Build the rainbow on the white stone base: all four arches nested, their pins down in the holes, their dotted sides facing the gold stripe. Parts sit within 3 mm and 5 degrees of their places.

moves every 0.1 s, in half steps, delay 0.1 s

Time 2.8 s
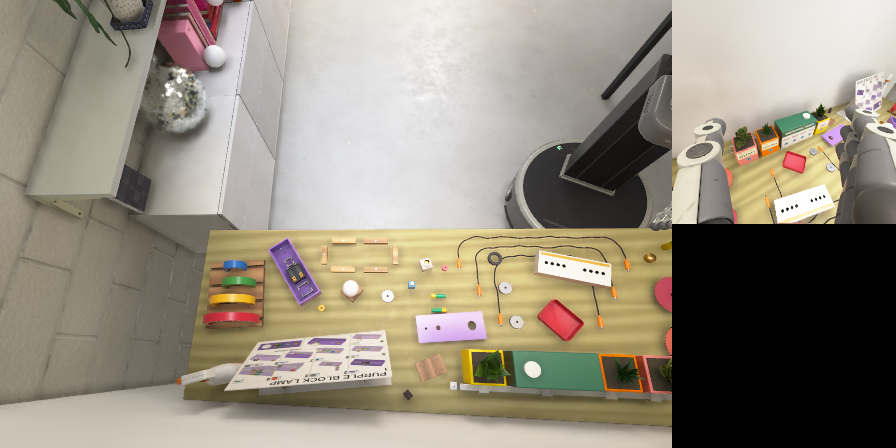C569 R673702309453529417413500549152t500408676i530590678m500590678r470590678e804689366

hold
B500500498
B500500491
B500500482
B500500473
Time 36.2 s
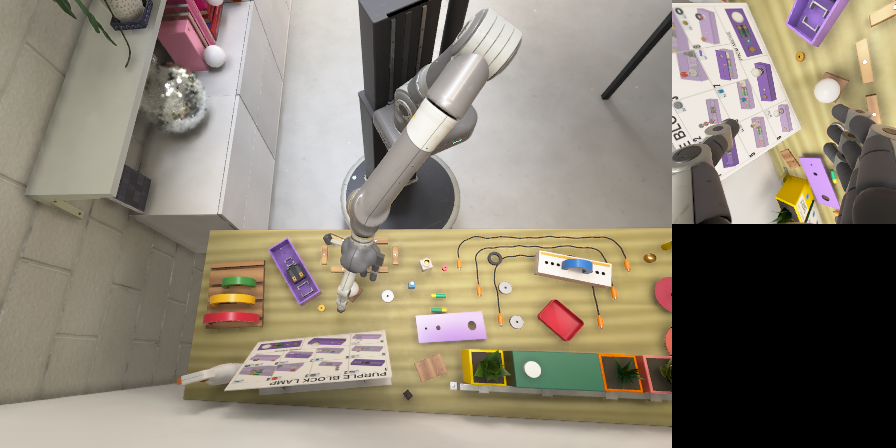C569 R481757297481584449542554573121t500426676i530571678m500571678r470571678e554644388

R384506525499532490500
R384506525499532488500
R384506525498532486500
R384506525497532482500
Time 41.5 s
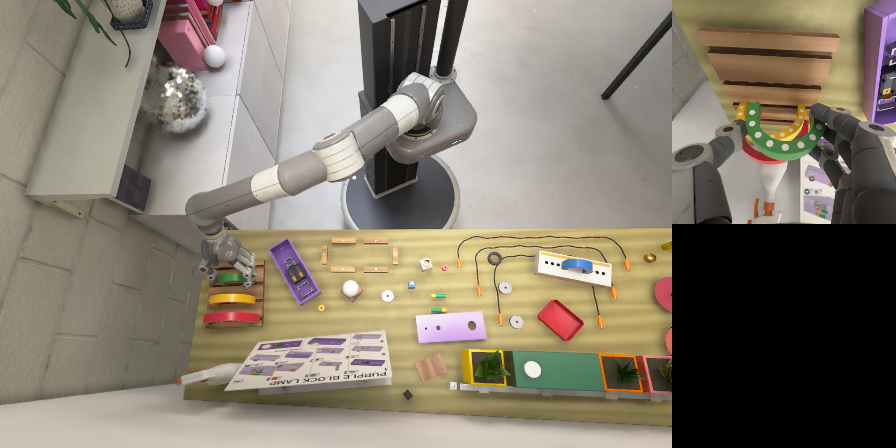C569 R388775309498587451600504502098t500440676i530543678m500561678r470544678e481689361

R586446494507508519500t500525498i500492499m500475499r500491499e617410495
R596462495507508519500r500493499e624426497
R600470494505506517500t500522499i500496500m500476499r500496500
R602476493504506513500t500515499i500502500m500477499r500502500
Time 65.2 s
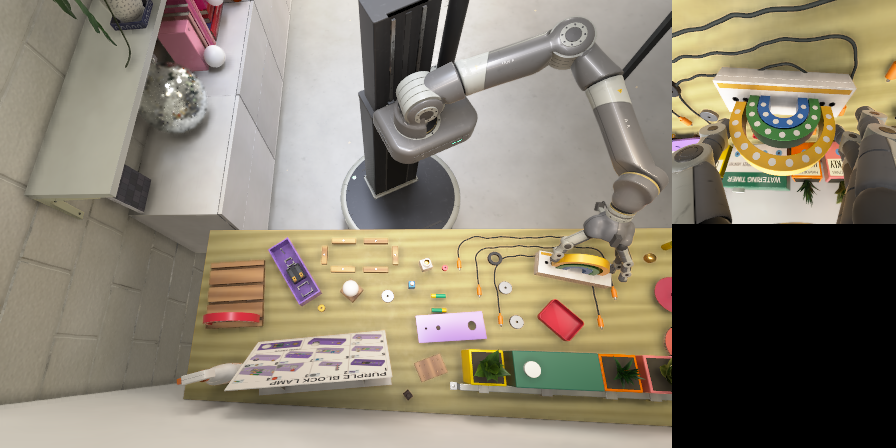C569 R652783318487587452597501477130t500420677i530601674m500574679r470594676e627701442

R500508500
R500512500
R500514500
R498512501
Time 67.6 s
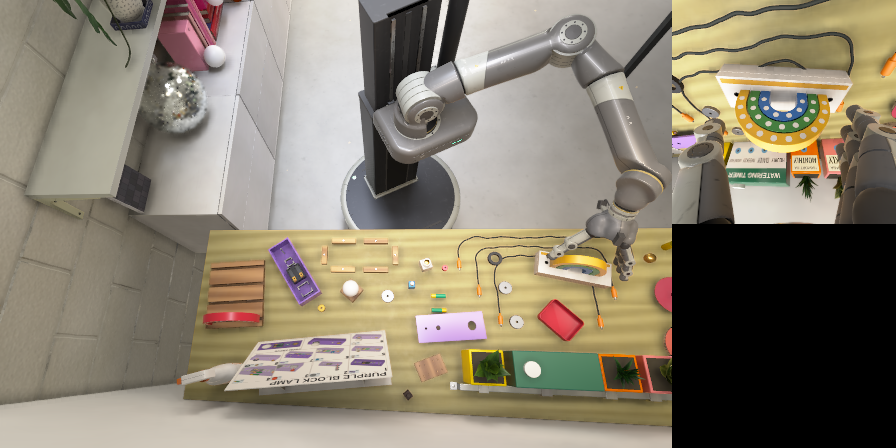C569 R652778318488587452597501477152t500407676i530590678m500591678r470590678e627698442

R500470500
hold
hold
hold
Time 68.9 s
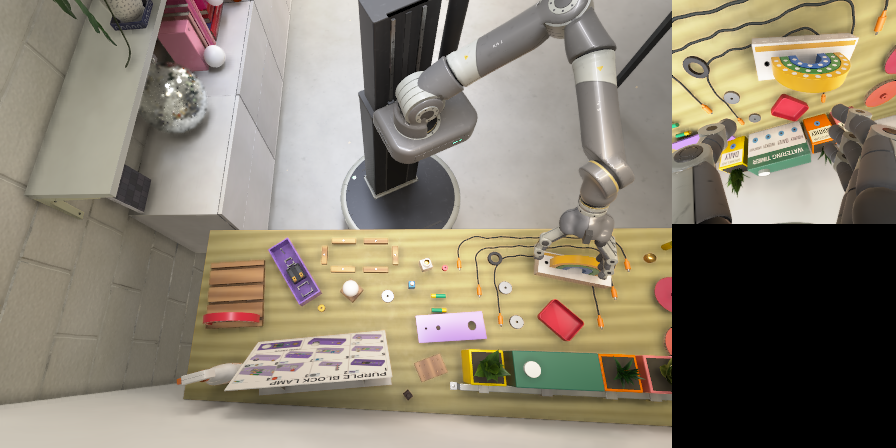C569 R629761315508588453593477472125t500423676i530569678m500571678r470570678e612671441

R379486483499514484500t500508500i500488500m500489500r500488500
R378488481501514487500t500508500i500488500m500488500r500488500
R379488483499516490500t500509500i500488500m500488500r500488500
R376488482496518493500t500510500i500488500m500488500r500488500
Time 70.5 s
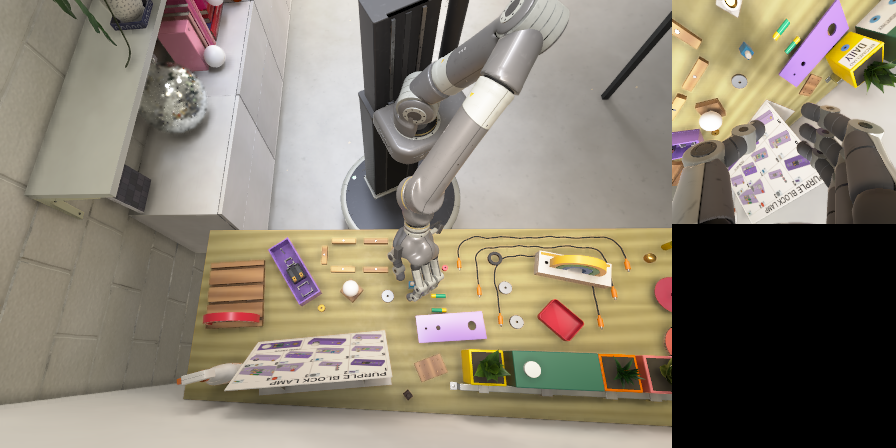C569 R519752298494583445563461433044t500463675i530530678m500530678r470530678e579647404

R380502481499520504500t500500502i500504501m500504501r500504501
R380504481499520504500t500500501
R380506482502520506500
R380506482502520506500
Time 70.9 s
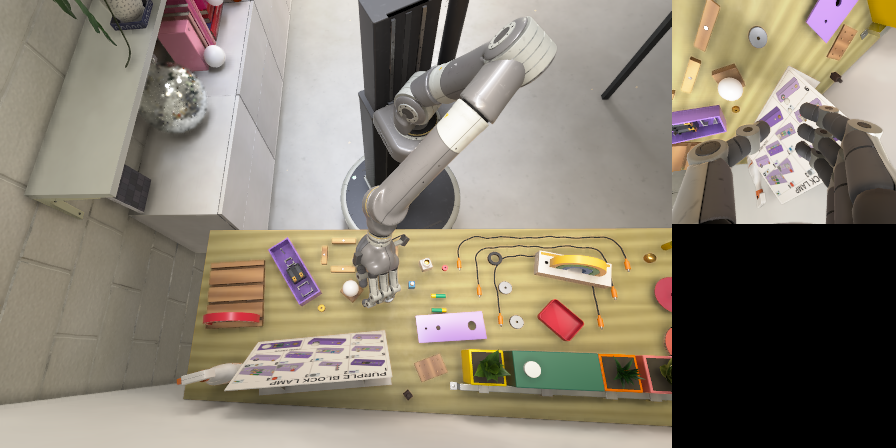C569 R492752294483583447554463424038t500468675i530530678m500530678r470530678e571650387

R382506480502520506500
R380506481504520505500
R382506480504520507500
R381506478506520507500
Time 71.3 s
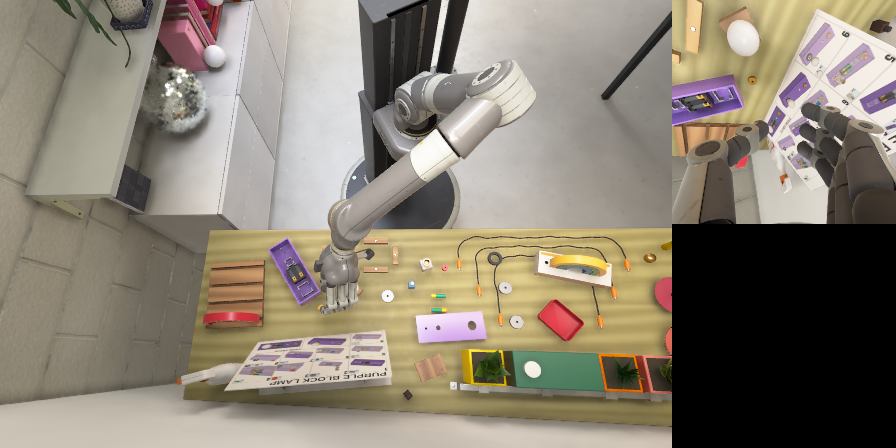C569 R465754290472583453543467416041t500467676i530531678m500531678r470531678e562658370

R381506478508520506500
R379508479508522506500
R381508478510522505500
R383508478514522506500
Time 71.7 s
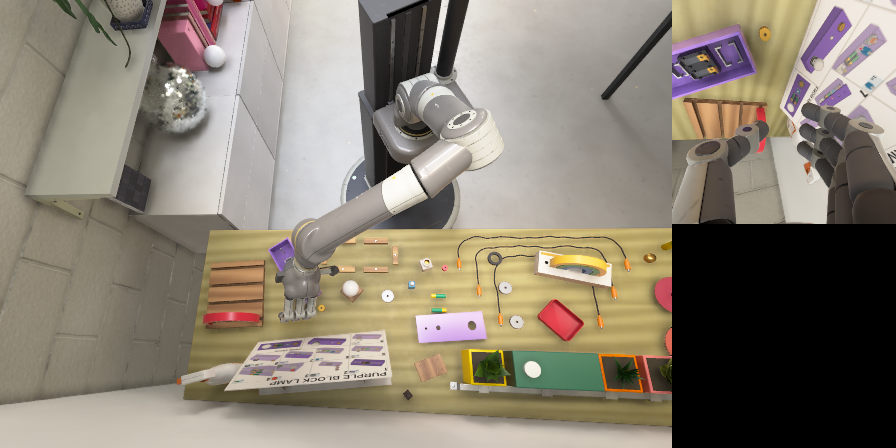C569 R437756286462585463530474408041t500467676i530531678m500531678r470531678e549671353

R389510478519520507500
R396512480519520507500
R408516483519518507500
R421522485516516506500
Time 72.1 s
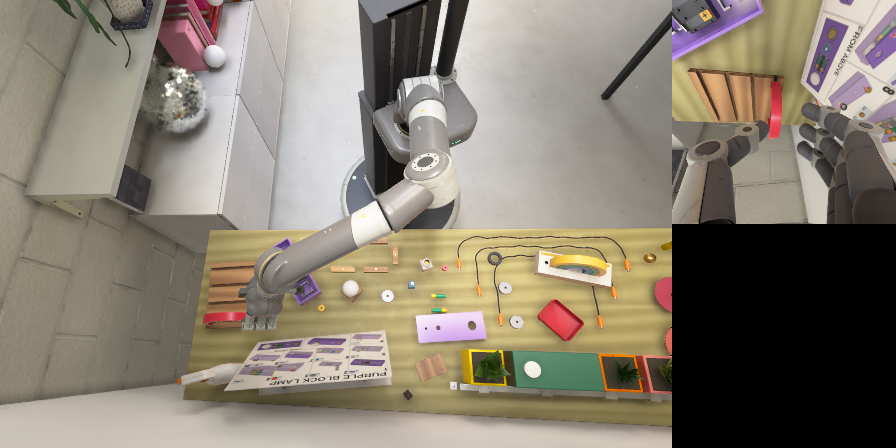C569 R412758281454587483514488402041t500467676i530531678m500531678r470531678e530690342

R433526486514512504500
R456528492509506504500
R478526496503502503500
R494512495
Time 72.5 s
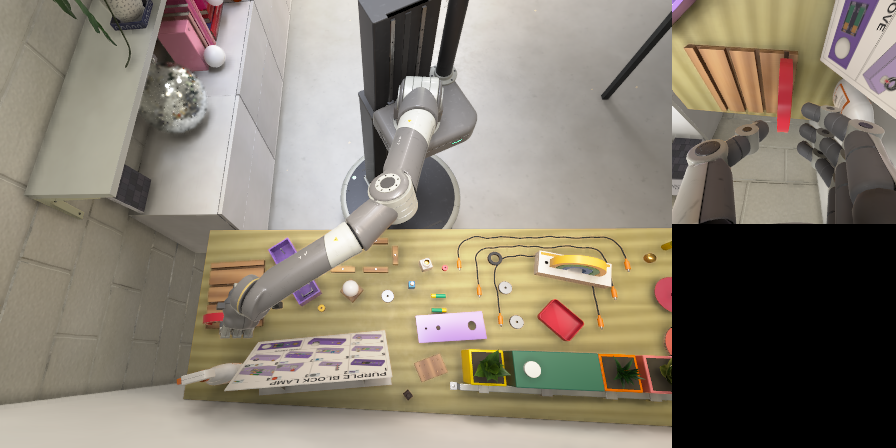C569 R397765280451587498505500400041t500467676i530531678m500531678r470531678e511704340

R499502498
hold
R502498499500500500500
hold
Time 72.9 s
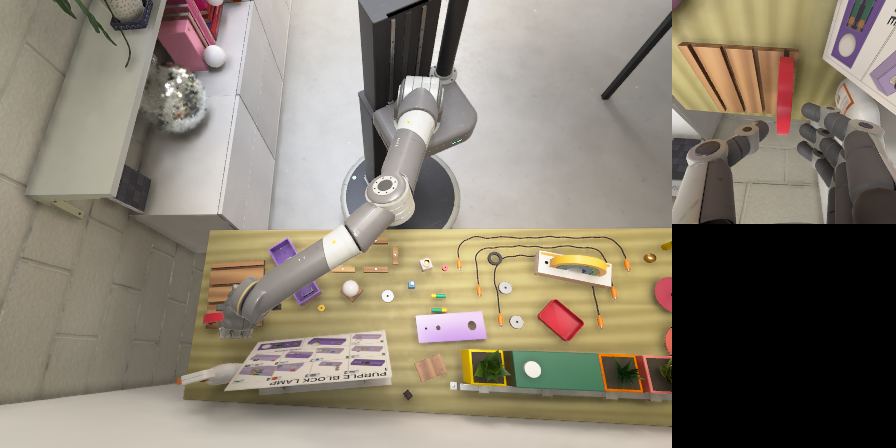C569 R396766279450586498505500400041t500467676i530531678m500531678r470531678e510705339

R500500500
R498502501
R498508499
R496516499
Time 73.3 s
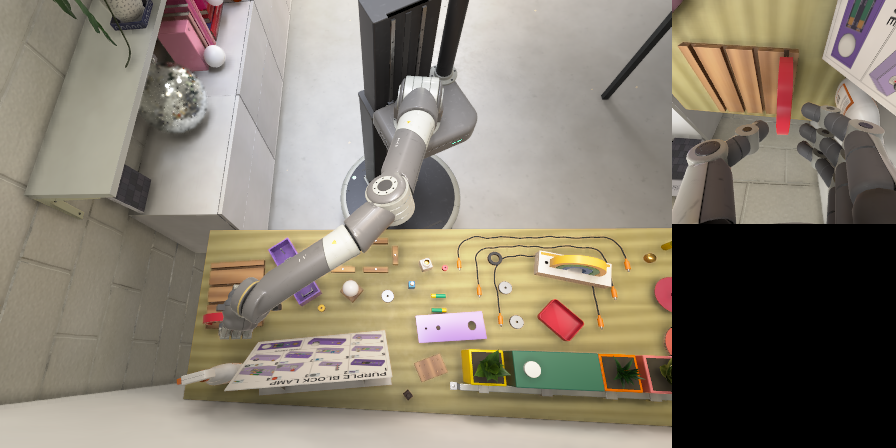C569 R396766279450586498505500400041t500467676i530531678m500531678r470531678e510705339

R490530501
R485542500
R485544500
R489536499
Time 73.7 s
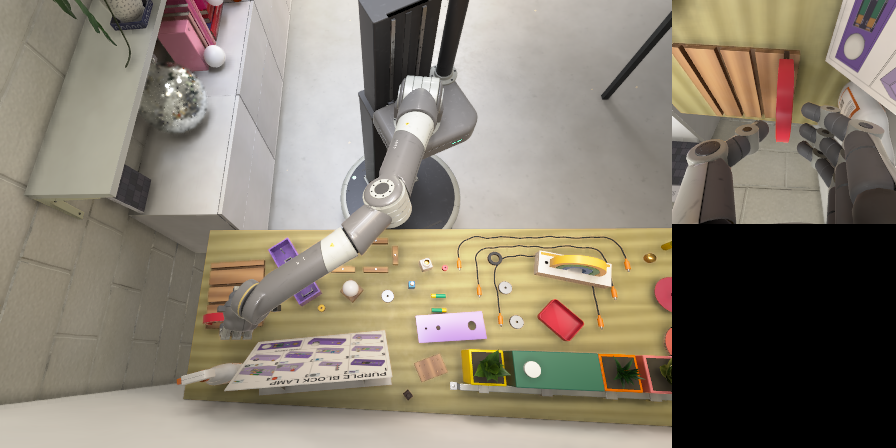C569 R394773279450587498505500400041t500467676i530531678m500531678r470531678e508709339

R494524500
R494516500
hold
R500502500
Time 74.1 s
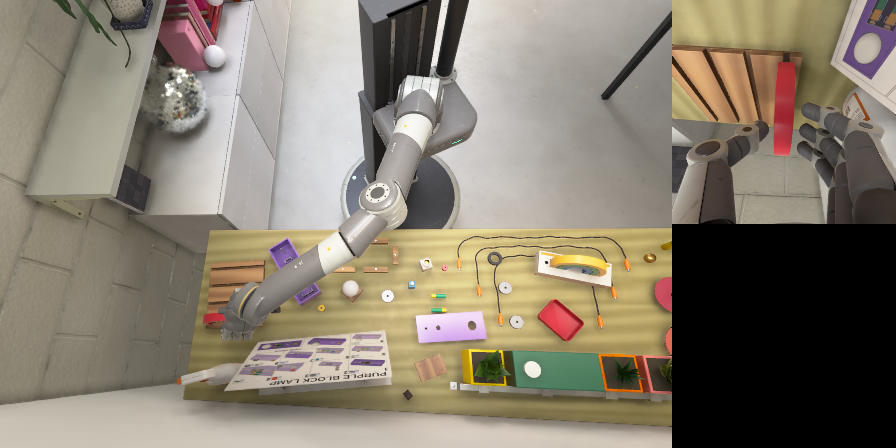C569 R392779279450587498505500400041t500467676i530531678m500531678r470531678e506713339

hold
hold
Rt500505500i500495500m500495500r500495500
Rt500512500i500488500m500488500r500488500
Ri500488500m500488500r500488500
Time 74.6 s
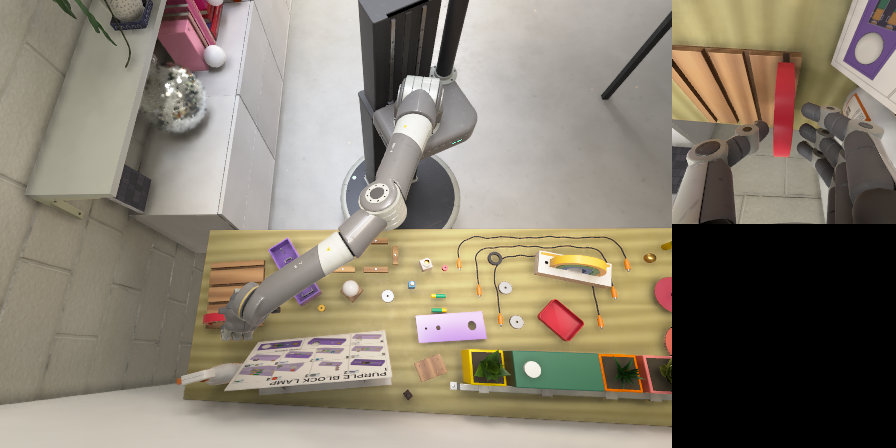C569 R392779279450587498505500400040t500467676i530531678m500531678r470531678e506713339

Rt500512500i500488500m500488500r500488500
Rt500504499i500498499m500498499r500498499
Rt500515494i500493497m500493497r500493497
Rt500527487i500488494m500488494r500487494
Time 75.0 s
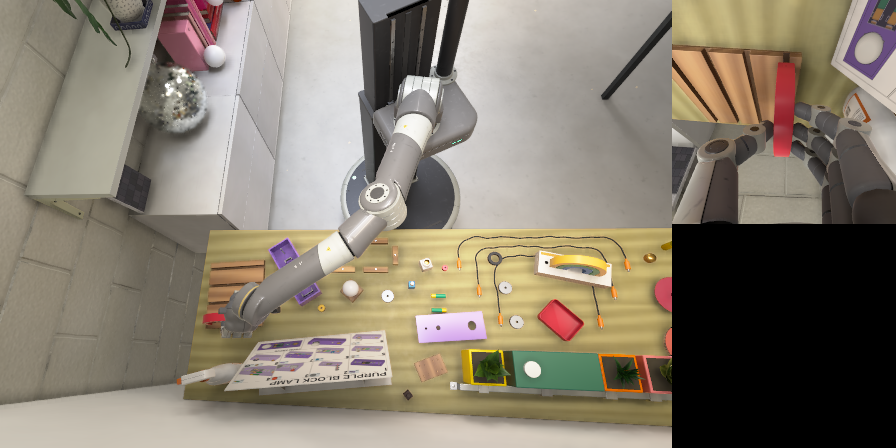C569 R392779279450586498505500400021t500476677i530520679m500520679r470520679e506713339

Rt500530485i500484494m500484494r500484494
Rt500530485i500483494m500483494r500483494
hold
hold
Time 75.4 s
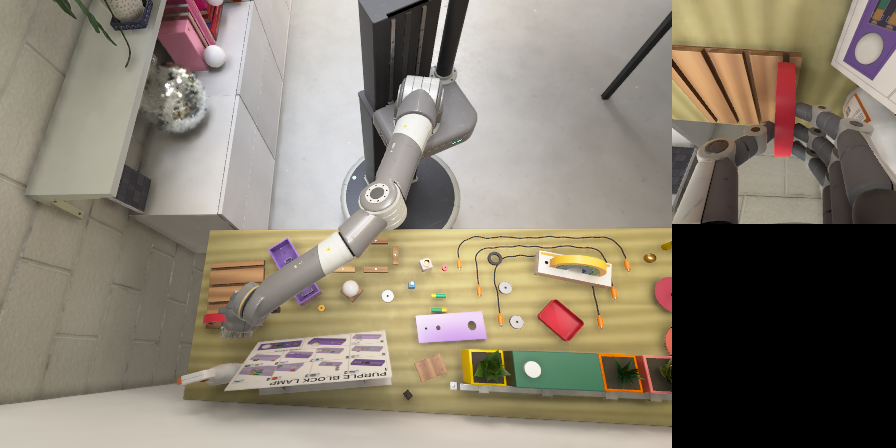C569 R392779279450587498505500400019t500478675i530520678m500520678r470520678e506713339

R501486502
R501470502
R504448501
R509432502498496499500
R531418506491488498500
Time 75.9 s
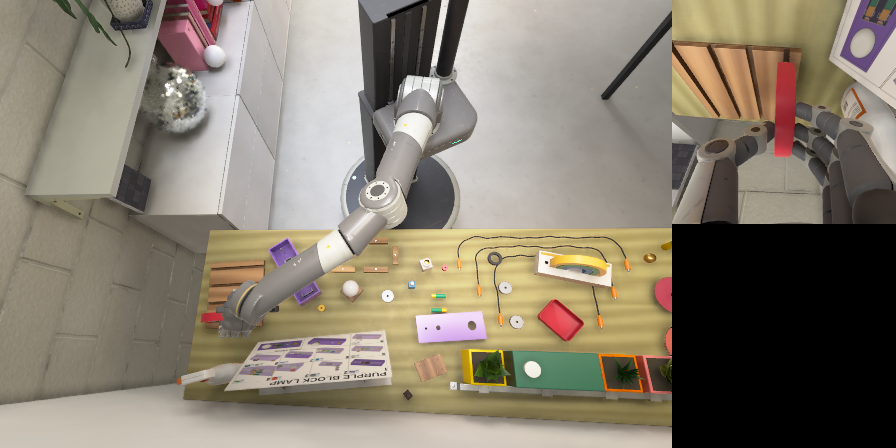C569 R392773279450587498505500400019t500479675i530520678m500520678r470520678e506710340

R553412512487480498500
R573428516486472496500
R580452518486470496500
R591466520487468499500
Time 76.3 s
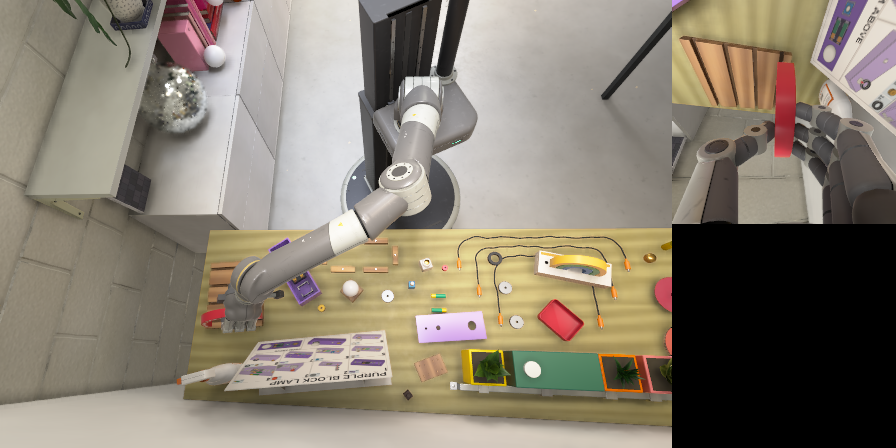C569 R403756281453587482520491402018t500479675i530520678m500520678r470521678e521691342

R608470521490462501500
R617474524494460502500
R615480525499462502500
R617484522501462504500
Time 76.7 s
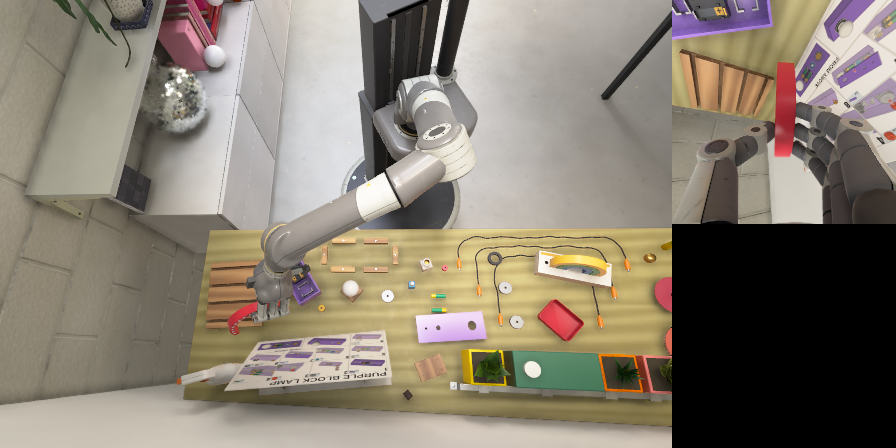C569 R426749285461584462546483413018t500479675i530520678m500520678r470521678e540671353

R618484520502462506500
R619486522502462508500
R618488520504462507500
R618486520507464508500
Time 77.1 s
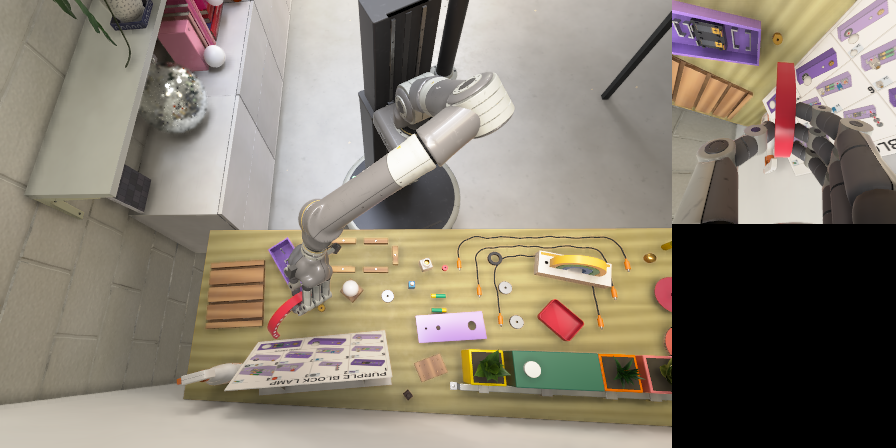C569 R453745289469582452570486430018t500479675i530520678m500520678r470521678e555656369

R616486521507464508500
R614486519505464509500t500529486r500482493
R607488517504466507500e523468581
R603488516504468507500e520472575
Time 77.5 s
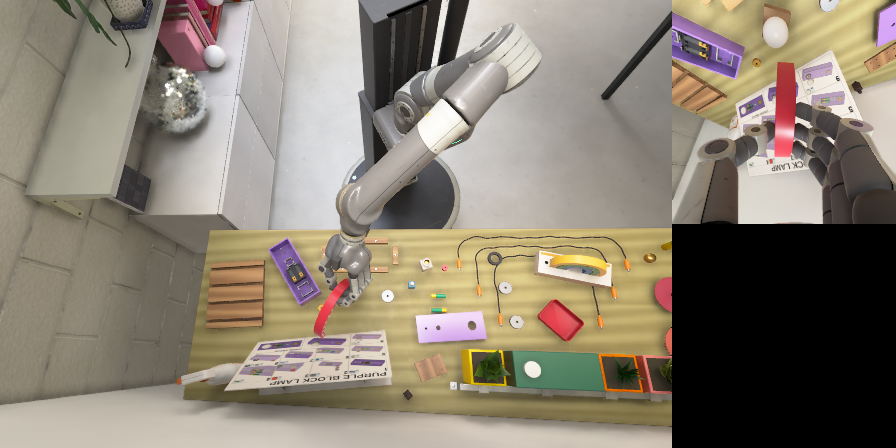C569 R479743294478582447588493453018t500479675i530520678m500520678r470521678e566648388

R603490516504468507500e535488563
R604490516504468507500e559510547
R609492516504466507500e562514549
R615492517502464508500
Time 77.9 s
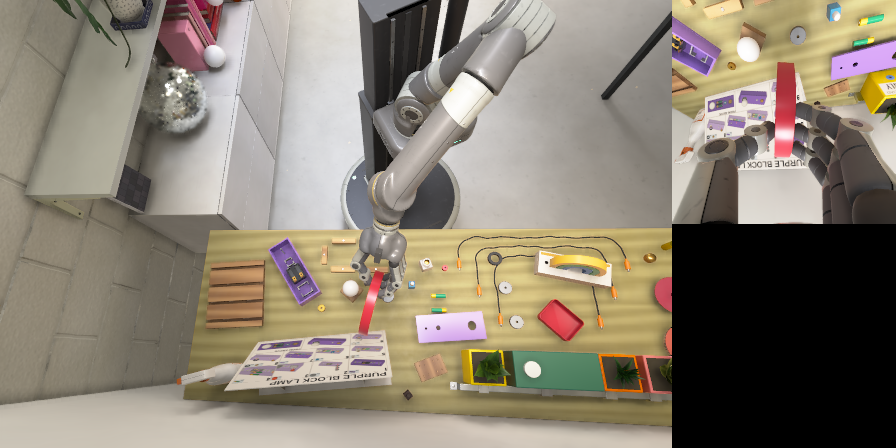C569 R503741298487583445597500476018t500479675i530520678m500520678r470520678e574645403

R616494519502462508500
R618496518502462508500
R620500518502462508500
R620502518502462506500
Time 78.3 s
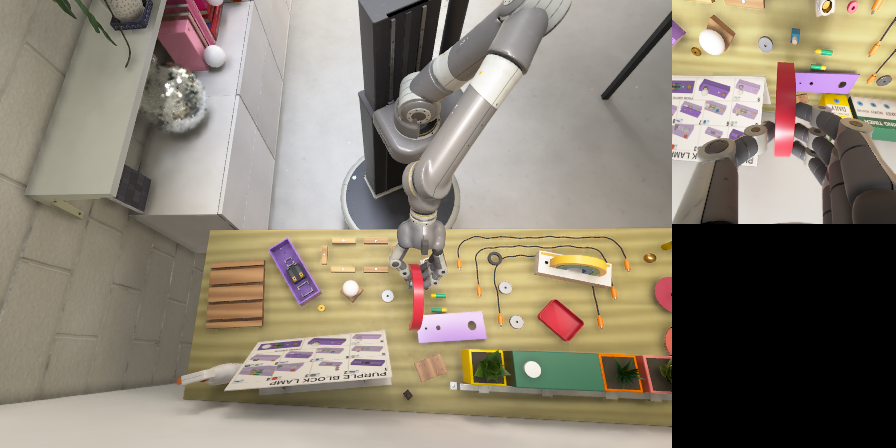C569 R529740302497583445600506504018t500479675i530520678m500520678r470520678e583646417

R618502518501460504500e504498551
R618504518501460504500e499496546
R618504518501462504500e499498540
R620504518499462504500e497498532
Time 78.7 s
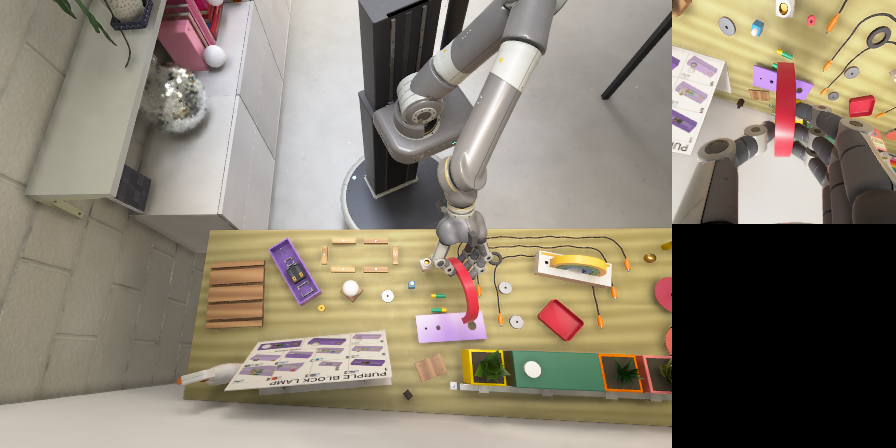C569 R556741307510584446594511533018t500479675i530520678m500520678r470520678e586647428

R620504518501460504500e495496524
R618506518501460504500e492496515
R615506517501460502500
R618506518502460499500
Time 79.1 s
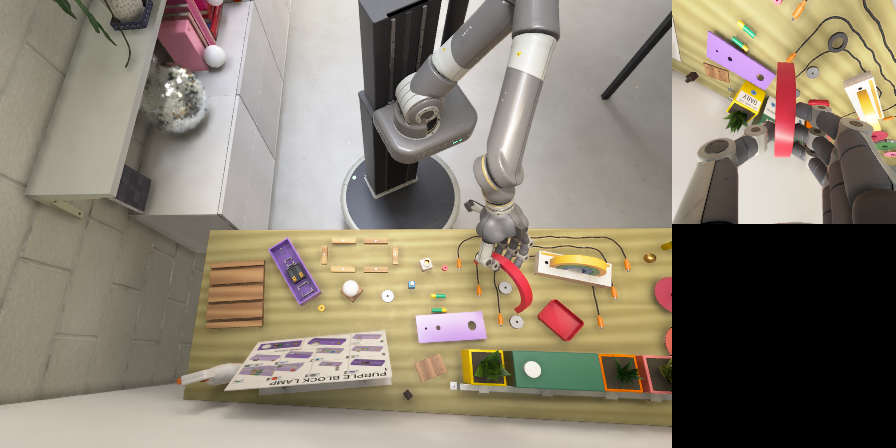C569 R584743311521585452579514559018t500479675i530520678m500520678r470520678e586647434

R617506516504460499500e485492485
R617506516506460498500e482490474
R615506517508458498500
R615506515509458495500
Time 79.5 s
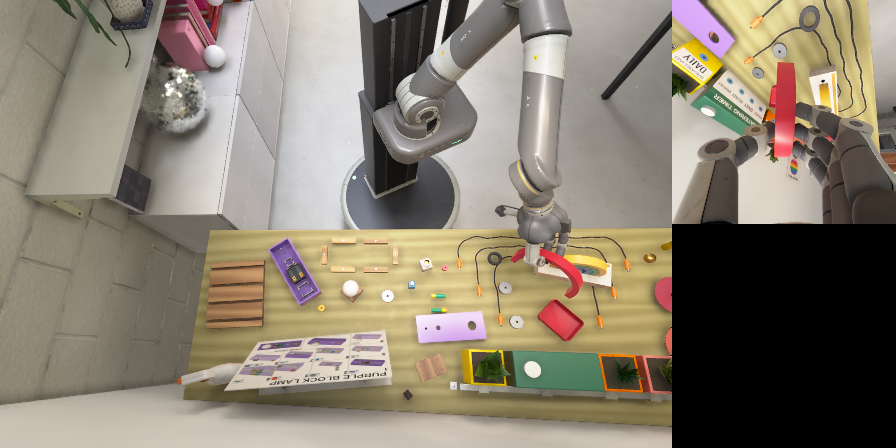C569 R611745315534586463557512581018t500479675i530520678m500520678r470520678e584646432

R608508513510460493500
R597508512512464492500
R569510507510474493500
R538512503507484494500
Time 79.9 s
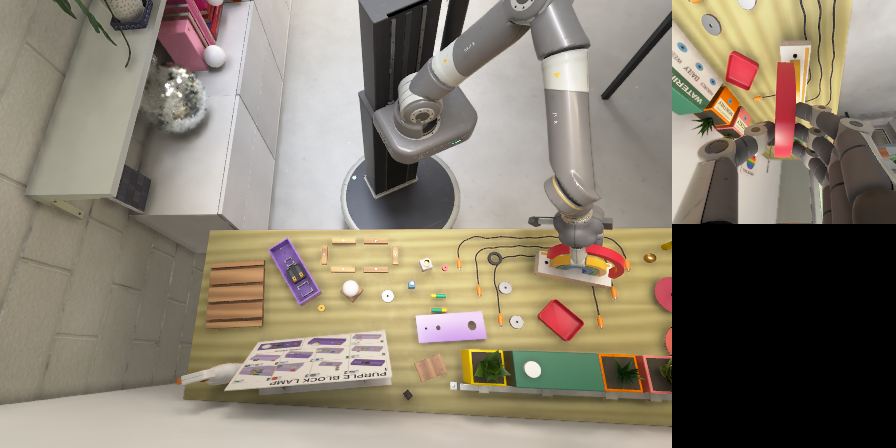C569 R635747319545587482530504595018t500479675i530520678m500520678r470520678e587648422

R515508500503492495500
R502502499501498498500
hold
hold
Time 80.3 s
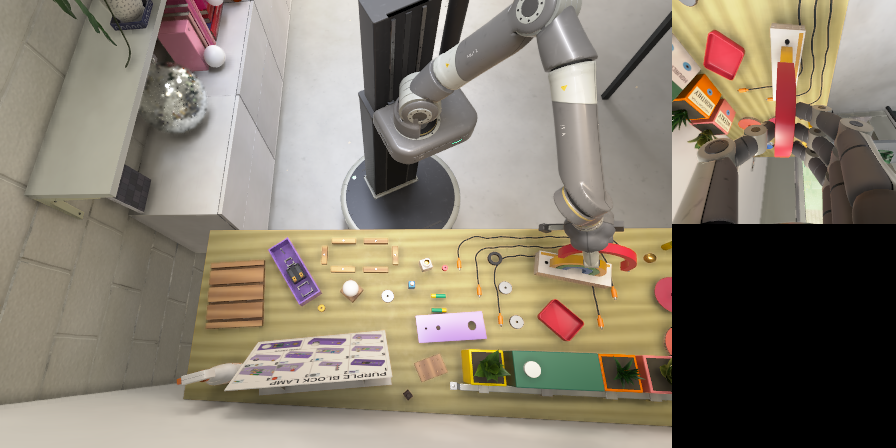C569 R641749320548587488523500597018t500479675i530520678m500520678r470520678e589650417

hold
hold
R499510498501498498500
R499524498503498497500
R499548496504498499500
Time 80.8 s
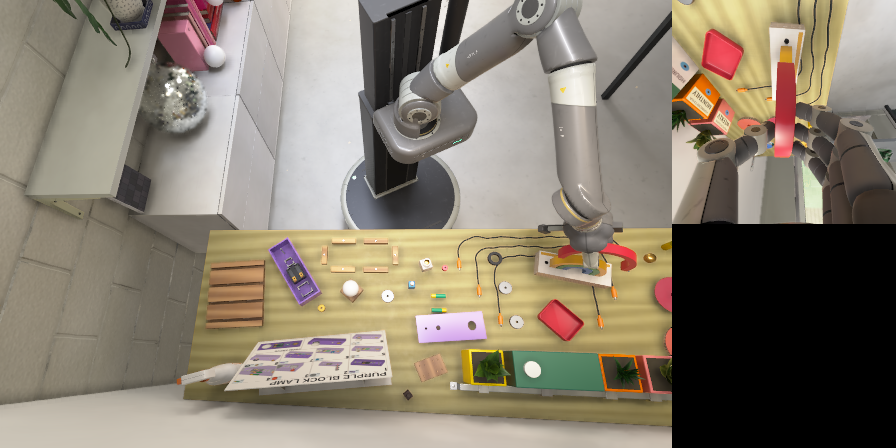C569 R641750320550586489522499598018t500479675i530520678m500520678r470520678e589650416

R499566498504498499500
R499574498e534530474
R499570498e531530478
R501552502e520522484
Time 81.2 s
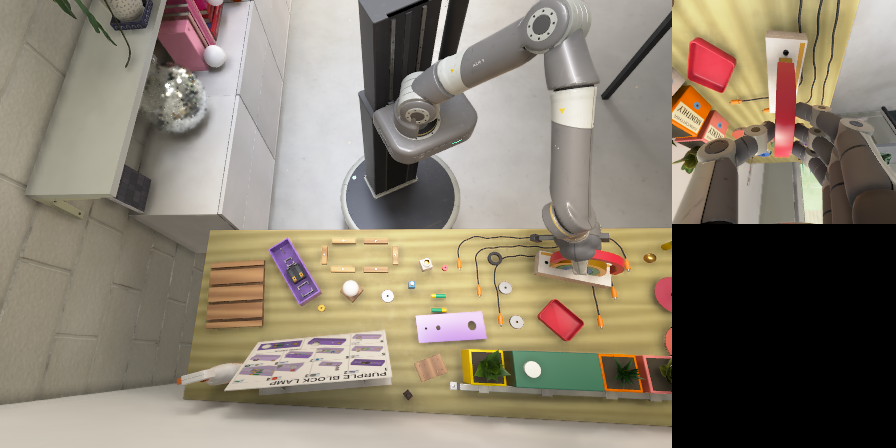C569 R641765319550586492521497598018t500479675i530520678m500520678r470520678e595655411

R498530501t500528487e512512490
R498512501e505506496
hold
hold
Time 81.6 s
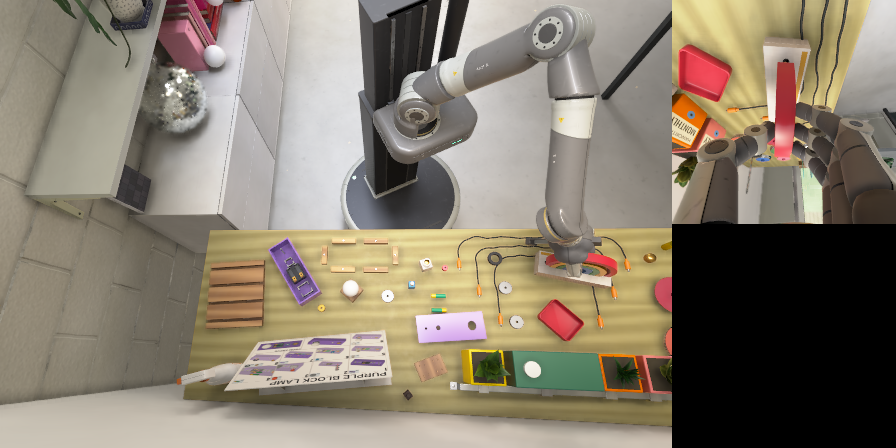C569 R641771319550586492521497598018t500479675i530520678m500520678r470520678e598659408

R498498501
hold
R501502502502500499500
R501504502
R500506500
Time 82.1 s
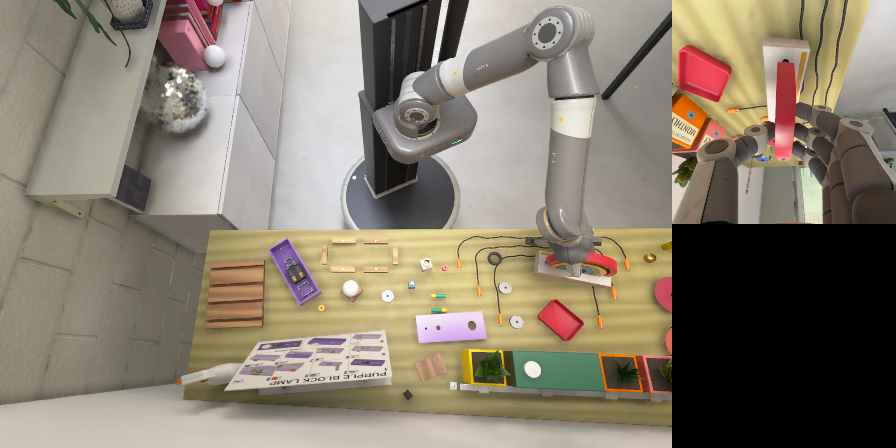C569 R641771320550586492521496598018t500479675i530520678m500520678r470520678e598659408

R500508500
R500512500
R500514500
R500512500
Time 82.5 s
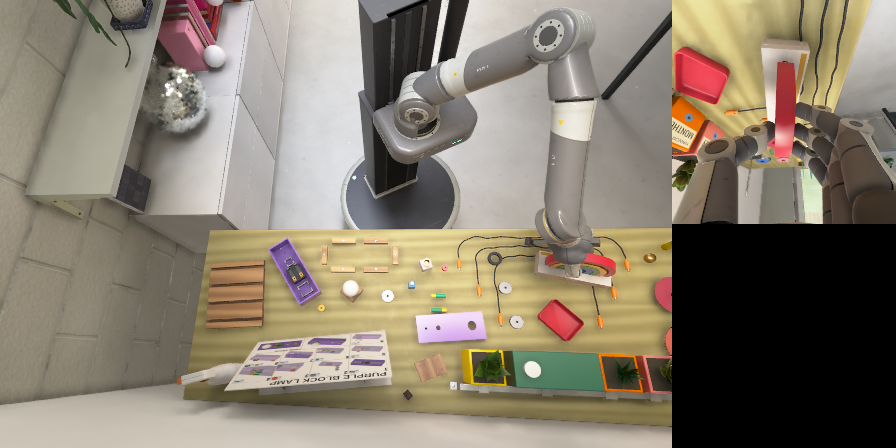C569 R641773320550586493521496598018t500479675i530520678m500520678r470520678e599660407

R498510501
hold
hold
R500500500
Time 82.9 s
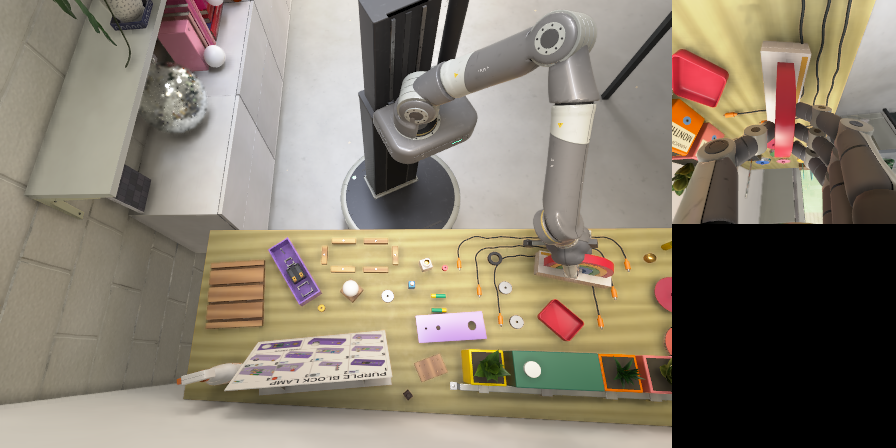C569 R641775320550586493521496598018t500479675i530520678m500520678r470520678e599660406

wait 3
Rt500517493i500489496m500489496r500489496
Rt500503499i500498499m500498499r500498499
Rt500499500i500501500m500501500r500501500
Rt500498500i500503500m500503500r500503500
Rt500497500i500504500m500503500r500503500
Rt500494500i500506500m500506500r500507500
Rt500492500i500506500m500507500r500507500
Ri500505500m500505500r500505500
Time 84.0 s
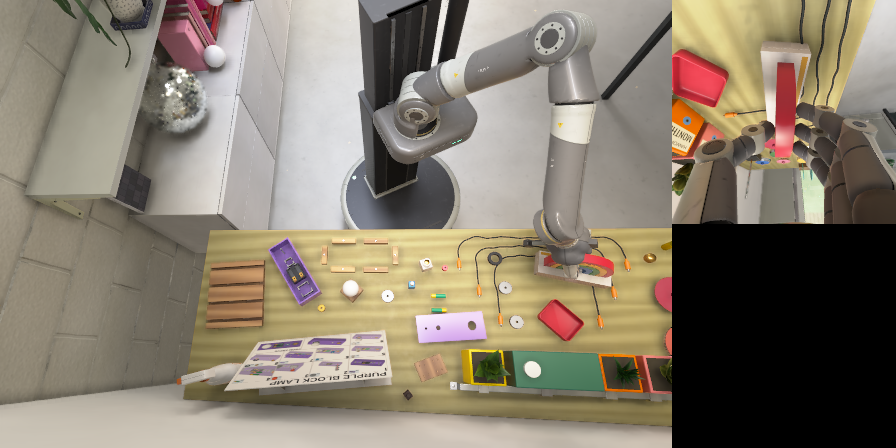C569 R641775320550586493521496598027t500474675i530525678m500525678r470525678e599660407

hold
Rt500498501
hold
hold
R496490501t500493500i500507500m500507500r500507500
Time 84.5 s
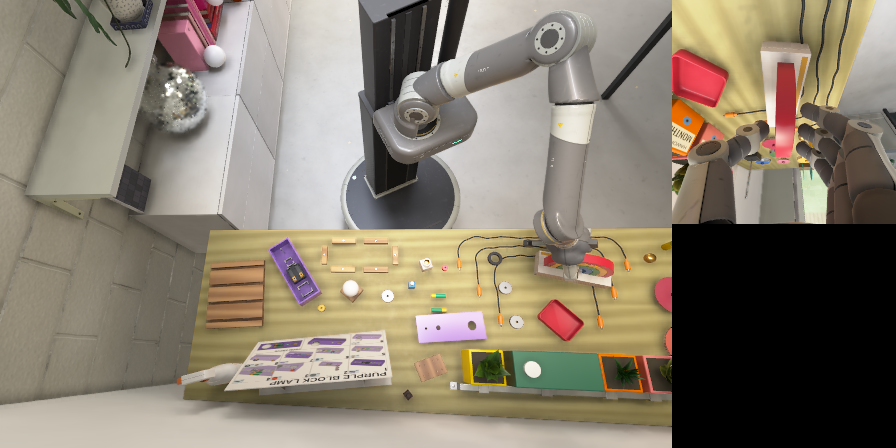C569 R641775320550586493521496598038t500468676i530530678m500529678r470530678e599660407

R493478504t500485500i500515500m500516500r500516500
R484462511t500484500i500516500m500516500r500516500
R479446514i500511500
R469430523t500494500
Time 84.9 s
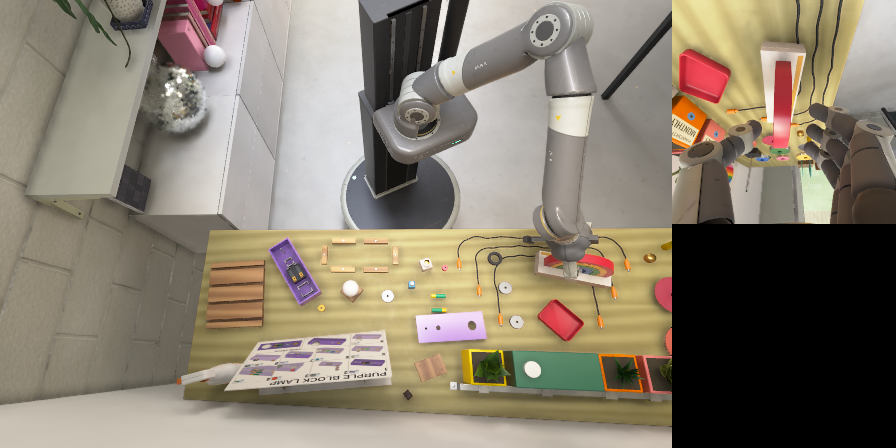C569 R638769321550586492521496598064t500455676i530543678m500543678r470543678e596657409

R464420533
R463420538e437452549
R464430535e441458546
R477450528
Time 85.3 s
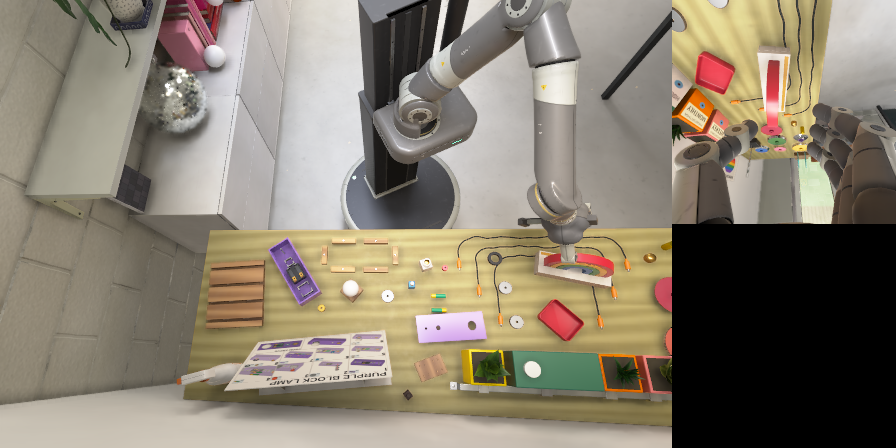C569 R631752328551586492521497598071t500452676i530546678m500546678r470546678e584646418

R486470517
R493488506
hold
hold
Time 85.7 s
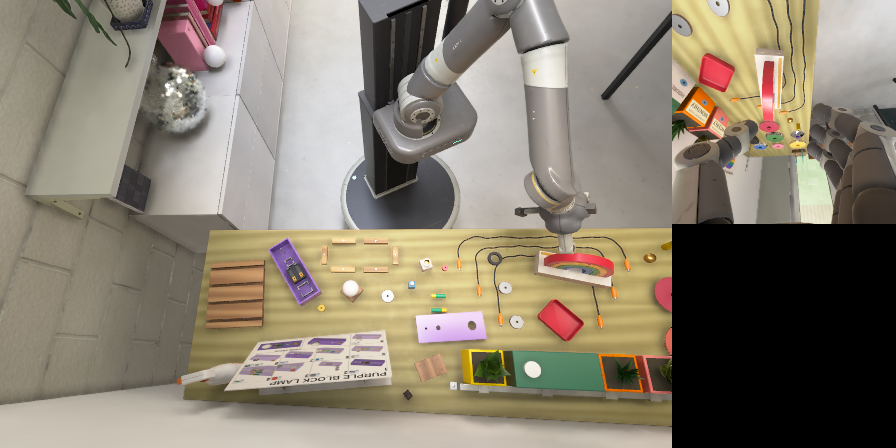C569 R628746332550586492521496598071t500452676i530546678m500546678r470546678e576642423

R500500500
hold
hold
hold
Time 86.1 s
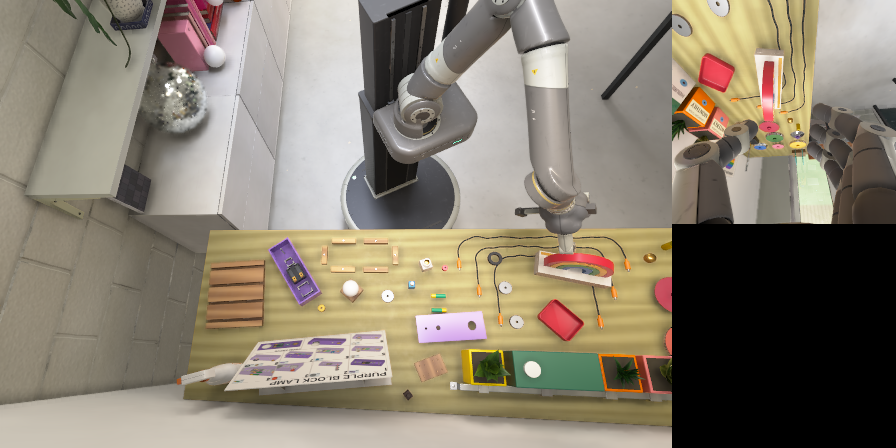C569 R628746331550586493521496598071t500452676i530546678m500546678r470546678e576642423

hold
hold
hold
hold
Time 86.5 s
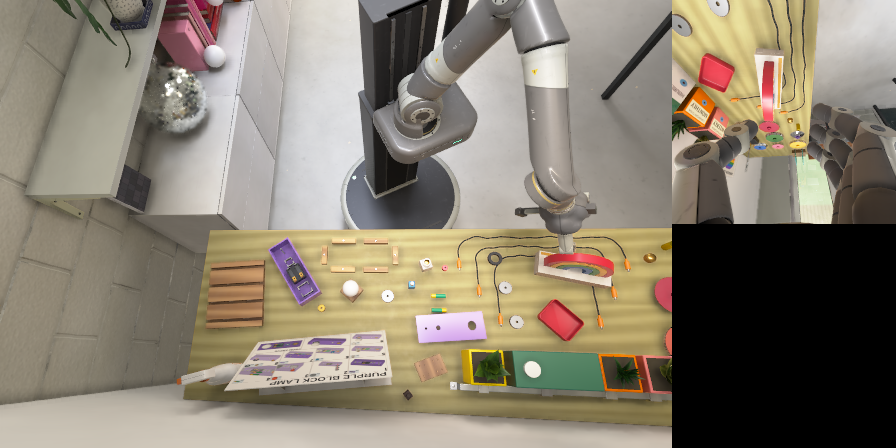C569 R628746331550586493521496598071t500452676i530546678m500546678r470546678e576642423

done
